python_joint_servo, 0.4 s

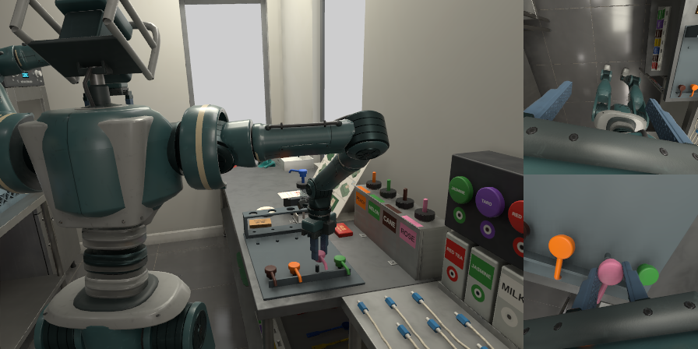R joints 25 96 -65 113 77 -52 -25, 275 -464 71, 0 0 -100, 75 -66 0, 34. L joints 142 41 -102 112 134 -97 70, 322 144 487, 0 0 -100, 0 -100 0, 110. Torso joints 477. Base. Camera -654 -393 595, 96 9 -28, 8 -100 -5
right.servo_j([0.445, 1.667, -1.130, 1.980, 1.352, -0.914, -0.440])
right.gripper.move(0.034)
left.servo_j([2.477, 0.711, -1.781, 1.952, 2.345, -1.697, 1.216])
left.gripper.move(0.110)
torso.move(0.477)
base.move(0.000, 0.000, 0.000)

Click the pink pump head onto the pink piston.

right.servo_j([0.508, 1.898, -1.097, 1.924, 1.672, -0.952, -0.379])
right.gripper.move(0.030)
